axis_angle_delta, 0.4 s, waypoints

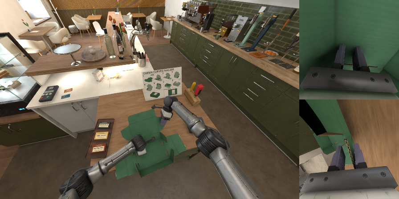R 596 -127 1048, -42 32 -85, 90 1 -44, 25. L 449 35 916, 2 -5 -100, -97 -24 0, 22. Base. Head -4 49. Camera 238 -6 1715, 66 -5 -75, -7 -100 0

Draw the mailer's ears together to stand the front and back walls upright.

right position: 0.0 -0.1 0.0; rotation: 0.77 0.26 0.59 0.2; gripper: 5.0
left position: -0.2 -0.1 -0.7; rotation: -0.89 0.06 -0.44 0.5
base: 0.0 0.0 0.0
